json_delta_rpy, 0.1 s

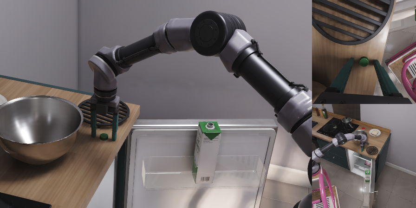R 442 -800 903, 0 0 -100, -74 68 0, 55. Camera 1046 420 1821, -47 -73 -50, -86 50 8

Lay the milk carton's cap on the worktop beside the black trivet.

{"arm": {"grip": 0.71}}
